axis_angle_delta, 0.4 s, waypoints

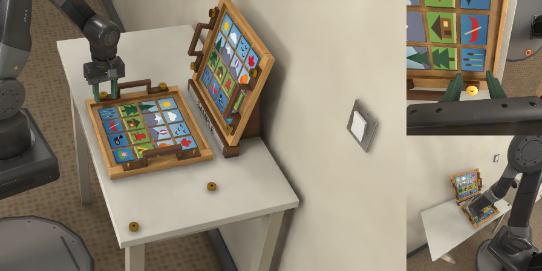R 376 23 892, 0 1 -100, -100 7 0, 42. Base. Camera -175 -1270 2019, 43 60 -67, 85 -52 8

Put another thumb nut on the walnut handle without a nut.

position: -2.5 -8.7 0.3; rotation: -0.01 0.00 1.00 34.5; gripper: 4.2
base: 0.1 0.0 0.0
